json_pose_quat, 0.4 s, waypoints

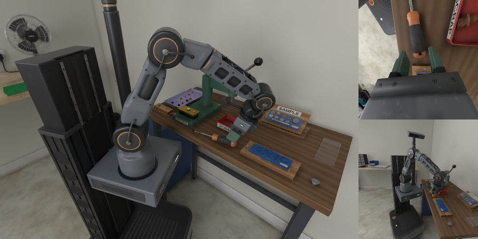R 409 163 899, -33 10 -94, 26 97 1, 46. Base. Camera 400 -472 1345, -27 80 -53, 95 32 -1
{"arm": {"position": [0.409, 0.163, 0.899], "rotation": [0.174, -0.126, -0.976, -0.027], "gripper": 0.046}, "base": [0.000, 0.000, 0.000]}

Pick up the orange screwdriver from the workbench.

{"arm": {"position": [0.404, 0.164, 0.888], "rotation": [0.174, -0.127, -0.976, -0.026]}}
